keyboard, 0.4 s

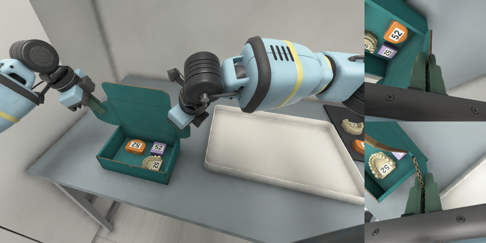R 3 345 348, -17 92 36, 68 -16 72, 3. L -263 343 419, 33 92 23, -23 -16 96, 3. Base. Head -11 43. Camera 1366, 0 69 73, 100 0 0

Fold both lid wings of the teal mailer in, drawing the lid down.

R> a7 f2 s7 i2 e16 j3 L> d4 f3 s10 q16 l3
